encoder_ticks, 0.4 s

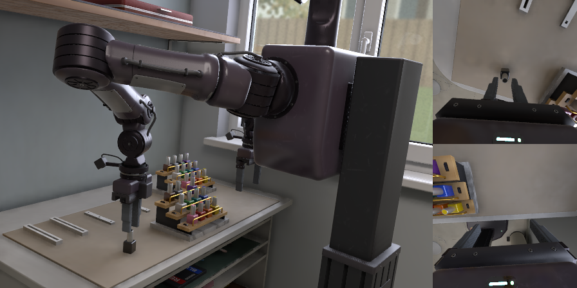R joints 114 48 -127 131 -66 0 -22, 346 -187 117, 0 0 -100, 17 -99 0, 110. L joints 106 63 -126 124 -68 -6 -10, 361 264 79, 0 0 -100, 39 -92 0, 29. Torso joints 744. Base. Camera -401 857 470, 64 -75 -18, -74 -66 9
3345,2594,601,3542,1302,2044,1802,110,3249,2770,613,3461,1278,1976,1938,29,744,0,0,2048

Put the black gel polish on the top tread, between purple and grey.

3349,2596,603,3545,1299,2048,1803,110,3181,2769,633,3438,1305,1935,1922,9,742,0,0,2048
